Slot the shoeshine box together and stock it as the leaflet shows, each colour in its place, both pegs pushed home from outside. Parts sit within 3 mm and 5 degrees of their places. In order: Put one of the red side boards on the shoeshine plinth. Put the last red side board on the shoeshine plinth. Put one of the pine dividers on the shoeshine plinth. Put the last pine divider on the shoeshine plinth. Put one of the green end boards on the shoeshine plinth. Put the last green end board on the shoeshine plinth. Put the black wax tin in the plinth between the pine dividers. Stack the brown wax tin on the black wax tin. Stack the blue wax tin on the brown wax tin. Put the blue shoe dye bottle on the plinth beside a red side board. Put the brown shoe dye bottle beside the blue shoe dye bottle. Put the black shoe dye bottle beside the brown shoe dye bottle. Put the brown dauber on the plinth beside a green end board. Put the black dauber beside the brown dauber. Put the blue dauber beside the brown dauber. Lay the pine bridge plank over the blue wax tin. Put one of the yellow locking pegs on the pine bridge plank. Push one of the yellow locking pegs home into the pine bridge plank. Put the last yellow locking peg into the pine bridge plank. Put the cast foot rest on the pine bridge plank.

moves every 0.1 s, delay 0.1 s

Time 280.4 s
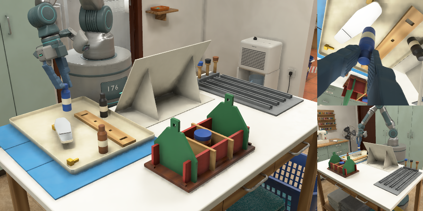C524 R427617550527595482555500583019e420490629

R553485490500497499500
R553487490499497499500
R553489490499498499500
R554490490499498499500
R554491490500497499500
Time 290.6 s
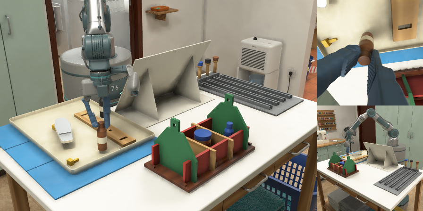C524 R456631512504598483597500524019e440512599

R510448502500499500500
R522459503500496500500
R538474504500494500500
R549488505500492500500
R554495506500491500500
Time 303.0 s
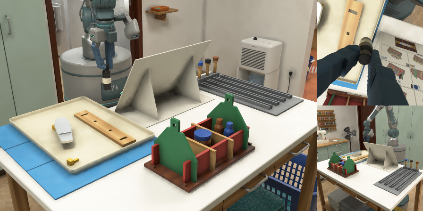C524 R456603580500600500573500569019e434482652

R526449494
R527450493
R529452492
R532454490
R535457488
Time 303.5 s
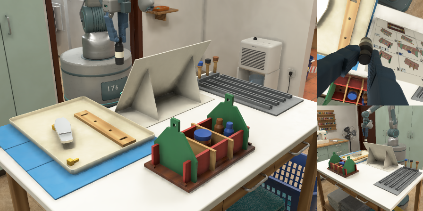C524 R469580576500600500573500569019e435481657

R539465483500499500500
R543476479
R545495475
R545511472
R543522472
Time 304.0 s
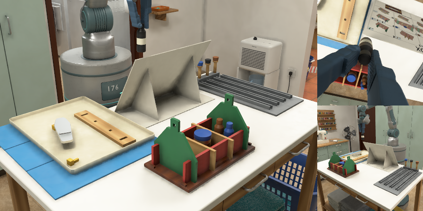C524 R492572564499600500572500569019e445485643

R542526474
R540529475
R539531475
R538533476
R538534476
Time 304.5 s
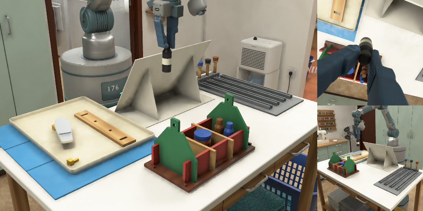C524 R513587550499600500572500569019e461497625

R538535476
R537535476
R537536477
R536536477
R535538478
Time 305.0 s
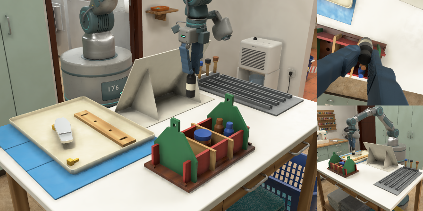C524 R533606537499600501572500569019e477517610

R532540479
R526546483
R518549489
R509543495
R502537500
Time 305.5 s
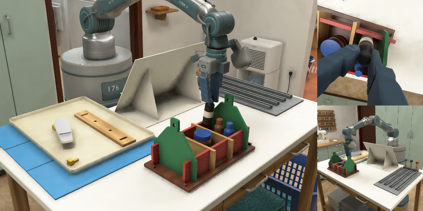C524 R546624529500600499572501569020e487538601

R497537504
hold
R491531507503500503500
hold
hold
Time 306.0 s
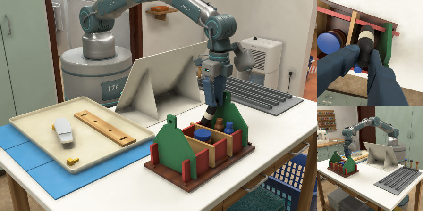C524 R548626528502600497572501570020e488540600

R490524507
R492518506
R493513505
R495507503
R497503502
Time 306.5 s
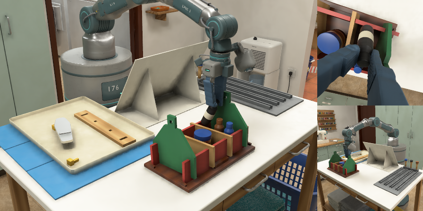C524 R549626528501600498572500570020e488541600

R498499501
R498495500
R499493500
R499490499
R500488499
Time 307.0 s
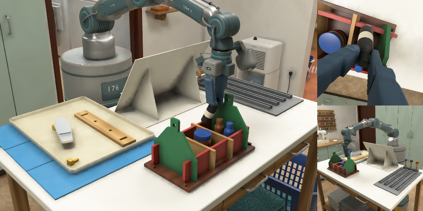C524 R549623527500600500572500570020e488543599

R499485499
R498484500
R498489501
hold
hold
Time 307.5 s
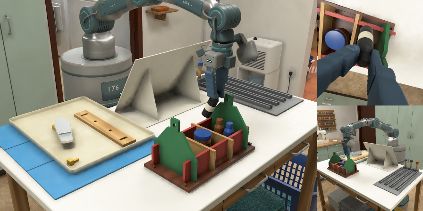C524 R549618526500600500572500570020e488543599

hold
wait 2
R498499502
R497499502
R497498502
hold
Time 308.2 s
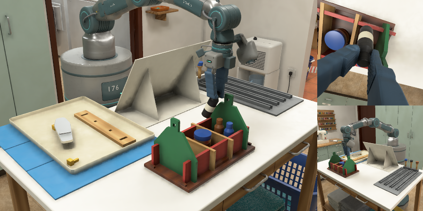C524 R548618526500600500572500570020e488542600

hold
hold
R498499503497500496500
R497498504494500491500
R496496506492501486500
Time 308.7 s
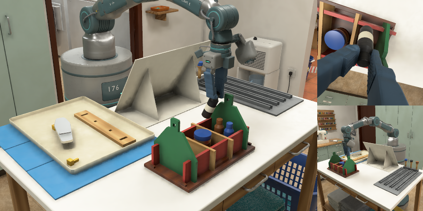C524 R548618527506600496572499570020e485534602

R496496506491501484500
R496498506490501484500
R496500505491501486500
R497505504494501490500
R498509503496500494500
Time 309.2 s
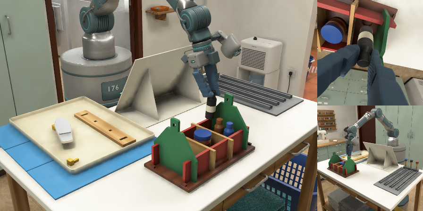C524 R546619529532593480572491569020e475516610

R499507502
hold
hold
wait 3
R500498500
hold
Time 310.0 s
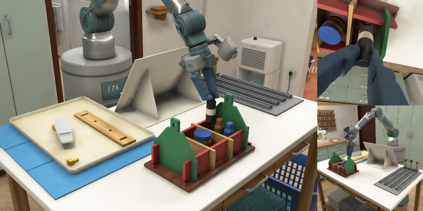C524 R546621529533592479571490569020e475516610

hold
hold
R499501502500500499500
R498503501
R498510501
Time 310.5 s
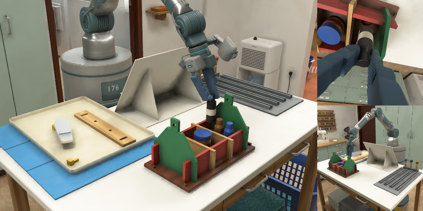C524 R546621529533592479571490569020e475516610

R499517501
R499522501
R499522501
R499519502
R500514501
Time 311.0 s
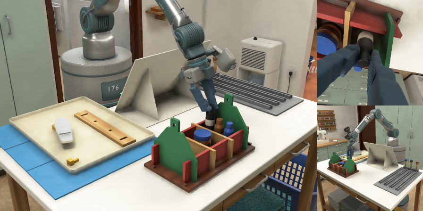C524 R546633529533592479571490569020e477520607

R499508501
R499503501
R499501501
R499502501
R500504501
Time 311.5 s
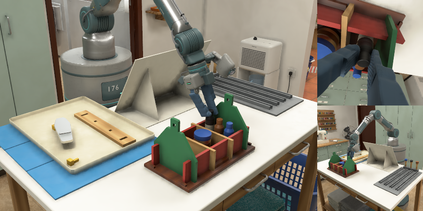C524 R546636529533592479571490569020e478522606

R500504501
R499502501
hold
hold
hold
R499503501
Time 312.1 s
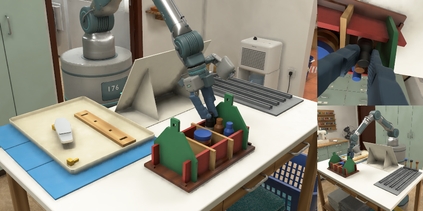C524 R546637529533592479571490569020e478523605

R499507501
R500507501
R500503501500500500515
R499500501499500500508
hold
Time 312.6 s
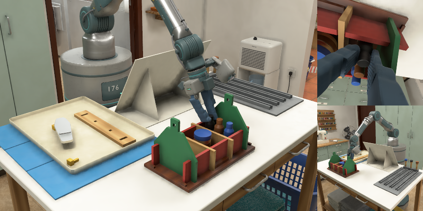C524 R546640529533592479571490569021e478524604

hold
R500499501
R501497502
R501493503
R500483502
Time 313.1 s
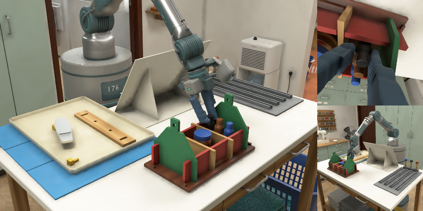C524 R546639530533592478571490569028e479524605

R500473502
R500460502
R502451506501499500514
R506455520502496502500
R511468535503493504500
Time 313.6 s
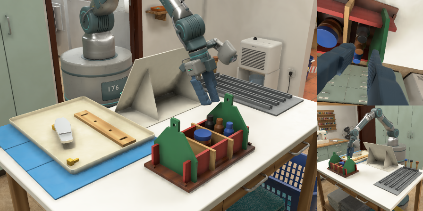C524 R548618535533593481569490572041e475514612

R516484546503490505500
R518495553503488505500
R517499556504488506500
R516499556504488506500
R514499556503488506500
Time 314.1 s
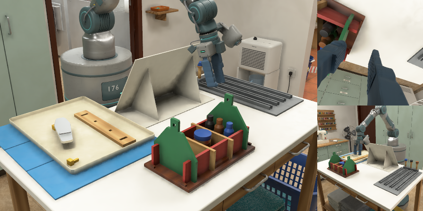C524 R557616560526596491555492583042e479508623

R513499556503488506500
R513498556503488506500
R512499556502488506500
R511499556502488506500
R509499557502488506500
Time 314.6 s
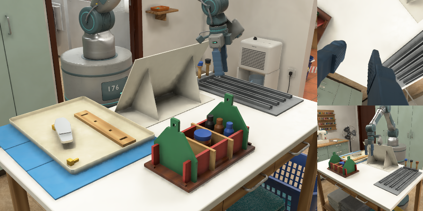C524 R564616593515599500534495594042e484504636

R508499556502488507500
R507499557502488507500
R507498556501489506500
R506498556501489506500
R505498556501488506500
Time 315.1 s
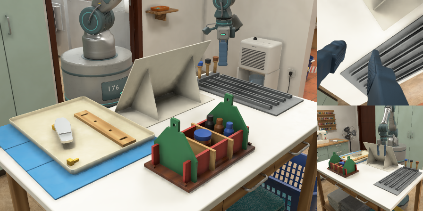C524 R568616621504600502516497599042e489503649

R504499556501488506500
R503499556501489506500
R503498556500489506500
R502498556500489506500
R501499557500489506500
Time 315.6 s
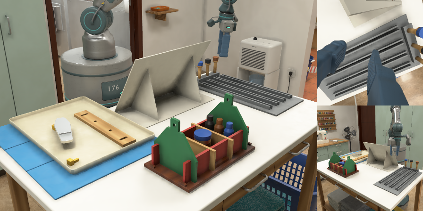C524 R570616651492600501495498600042e494504662

R500499556499489506500
R500498556499489506500
R499498556499489506500
R498499556499489506500
R497499556499489506500
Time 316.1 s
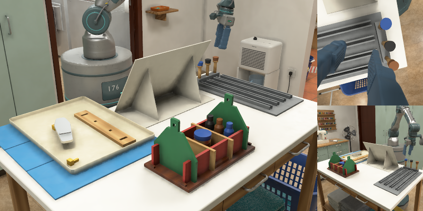C524 R570616681481598495474500597042e499508678

R497499554499490505500
R497506545499491504500
R498514533499493503500
R498521517
R498523506500499501500
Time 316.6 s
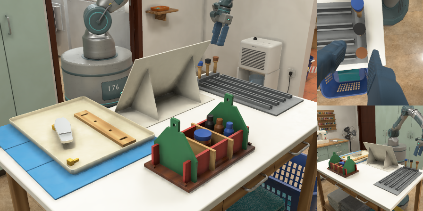C524 R569622702475596489461500592042e504515690

R498515500
hold
hold
hold
hold
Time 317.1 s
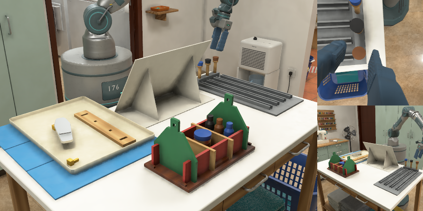C524 R569626702475596489461500592042e505517690

hold
hold
R498499499
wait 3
R499506500501500497500
R500515499502501495500
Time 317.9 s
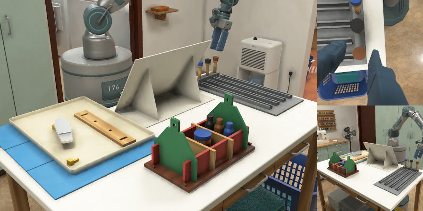C524 R569626702475596489461500592042e505517690

R499526499
R499532499
R500526499
R500512497
R499502498
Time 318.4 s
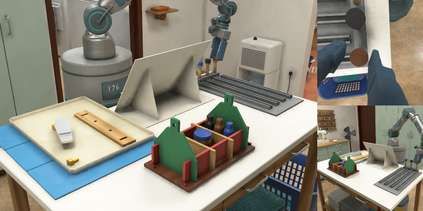C524 R570640701478597491461500592042e509521690

R498499499
hold
R499499500500500499460
R499499500500500499460
R498498500500500500460
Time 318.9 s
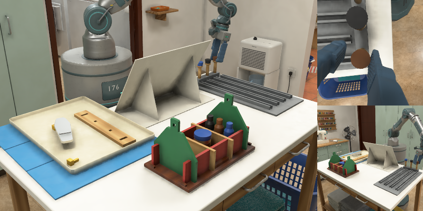C524 R570640701479597491462500592036e509521690

hold
R498499500500500500471
R499499500
R499498500
R499493500
R498487500
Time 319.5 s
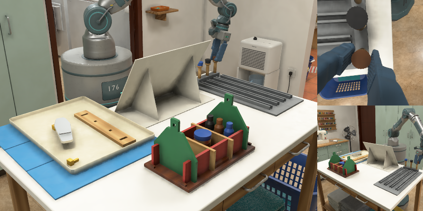C524 R570640701479597491462500592028e508521689

R498480500
R498474500
R499462498
R499451494
R500447485500499500500
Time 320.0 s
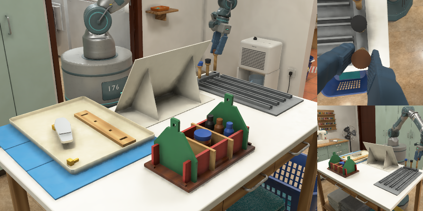C524 R570626700479597491461500592028e502513688

R500452475
R500462464500499501500
R500471456
R500479450499499501500
R499484448499498500500
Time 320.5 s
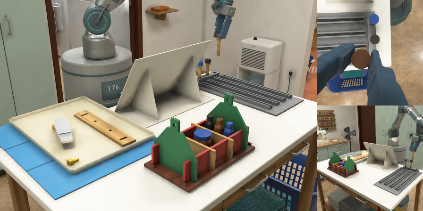C524 R571605682479597492460499592028e497506678

R498487447499498500500
R497487447499498500500
R496488447499498500500
R495489447499498500500
R494490446500497500500
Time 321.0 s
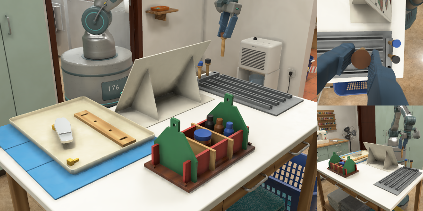C524 R570599654479597490456500590028e494504666

R493491446500497500500
R491492446499497500500
R490493447499497500500
R488494448499497500500
R485496448499497500500
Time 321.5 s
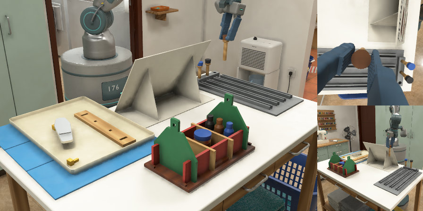C524 R567595625480597490452499587028e492504654

R482498448499496500500
R480499448499495500500
R478502450499495500500
R475504452500495500500
R472506453500495500500
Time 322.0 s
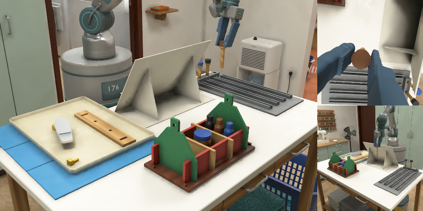C524 R558596597481597488445500583028e488504642

R471507454499494500500
R471508454499493500500
R473508453499493500500
R474508452499492500500
R476508452499491500500
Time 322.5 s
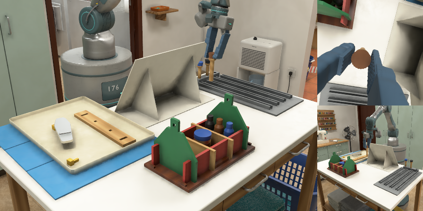C524 R544601571482597485435500576028e482505632

R477507451499491500500
R477507451500491500500
R478507451500490500500
R479507450499490500500
R480507450499490500500
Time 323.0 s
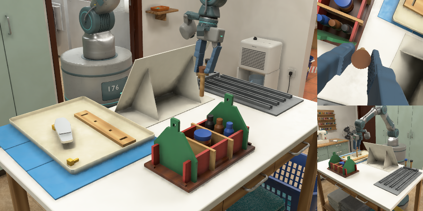C524 R533605545485597483422499563028e479511618

R481507450499489499500
R481506450499489499500
R482506450499489500500
R483507449499489500500
R483507449498489500500
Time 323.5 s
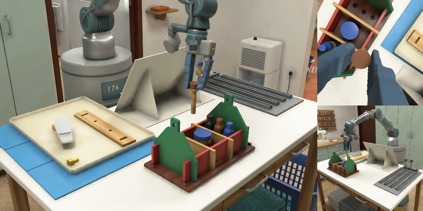C524 R523610517489597480411499546028e476524603

R483506450498489499500
R485507452499489499500
R488513462499491500500
R492521474499494500500
R496529488
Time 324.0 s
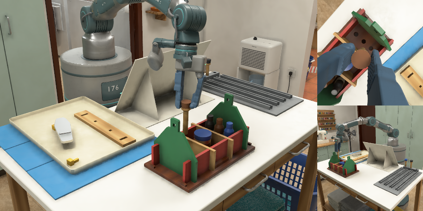C524 R515616492493597478404500529028e474544589

R498536498499499500500
R500533502
R501523503
R501511503
hold
